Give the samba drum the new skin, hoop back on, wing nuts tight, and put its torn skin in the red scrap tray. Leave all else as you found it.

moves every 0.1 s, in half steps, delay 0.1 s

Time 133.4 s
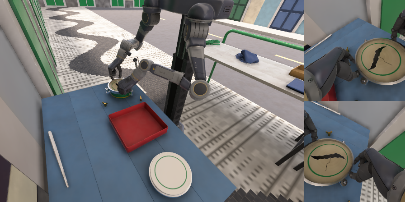C540 R443624460513597479415500447016t513525624i515568626m506543575r490540566l478539559e469593561 L464625421488596524590500544016t513475624i515432625m506457574r490460566l479461559e563587383

hold
L500496509t503500500
R508484494t504501500 L500484509
R506468495 L500470509e486490489
R506456493 L497456508t504500500i501500500e482486484
R499454489t505501500 L491452504e474486483
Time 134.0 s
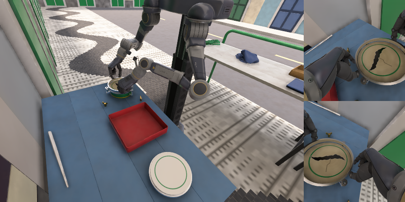C540 R443621459513597479415500448016t513525624i515568626m506543575r490540566l478539559e468593560 L464622421488596524590500544016t513475624i515432625m506457574r490460566l479461559e562586382

R472466473i501500499 L465466486e459484484
R438484454 L432482468t504499500e443478483
R419494441t505501500 L413492455t504499500e434474482
R415498436t504502500i501501500 L406496451t505499501e433472485
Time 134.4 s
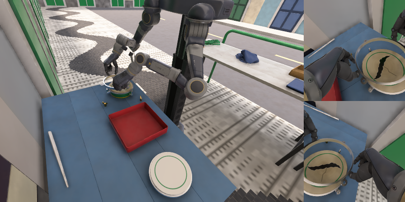C540 R435615455513597480415500447016t514525624i515568625m506543575r490540566l478539559e461594553 L456615416489596524590500544016t514475624i515432625m506457574r490460566l479461559e554582378

R415496436498500501500t502502500m500500499r500500499 L406496451e431470490
R416494438m500500498l501500499 L407494453e431468495
R416494438t502501500i500499500r500500498 L407494453e428468498
R416496438498498501500 L406496451t505499500e427466504
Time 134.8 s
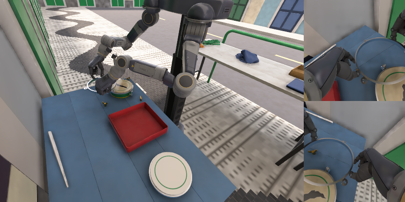C540 R415615442513597480415501448015t513526624i515570625m506544574r490540566l479539559e447587541 L436615404489596524590499544016t515475625i515432625m506457574r490460566l479461559e540575376

R418500439 L410502454e428470512
R427510444 L419510459e432478521
R452530459 L443530474t504499499e449494524
R476550473 L468548488
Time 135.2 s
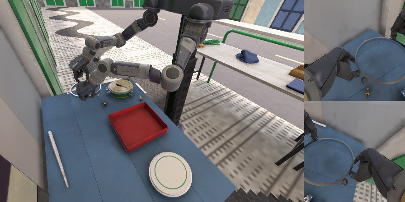C540 R396617431513597481415501447015t513526624i514570625m506543573r490540565l479539558e437579529 L417617392489596524590499544016t515475625i515432625m506457574r490460566l479461559e525569378

R493556486 L485554501
R499548489 L491550504
R503530492 L494530507
hold
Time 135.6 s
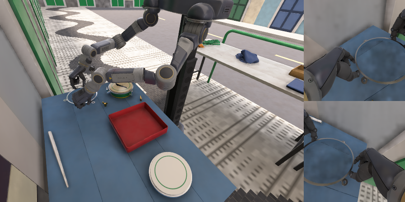C540 R391628428513597480415501447015t513526624i514570625m506543573r490540565l479539558e438581525 L412628389489596524590499544016t515475624i515432625m506457574r490460566l479461559e521572382

hold
hold
R508512494 L500512509
R508526494 L500526509i499500500
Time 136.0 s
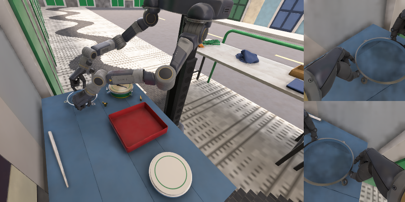C540 R391630428513597480415501447015t513526624i514570625m506543573r490540564l479539558e439581525 L412630389489596524590500544016t515475624i515432625m506457574r490460566l479461559e521573383

R508526494e501504493 L500526509
R506518495e500500496 L499518507
R502506504 L502506499
R499498512 L507496492i501500500
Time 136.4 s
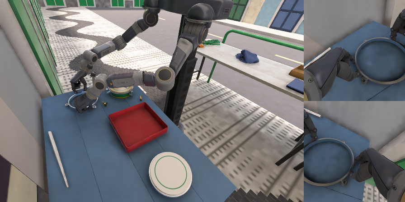C540 R391636428513597480415500447015t513526624i515570625m506543573r490540564l479539558e440583524 L412636389489596524590500544016t515475624i515432625m506457574r490460566l479461559e520575385

R498496510 L507496492t503499500
Lt499500500
Lt497500500
Ri500501500m500500501r500500501l500500501
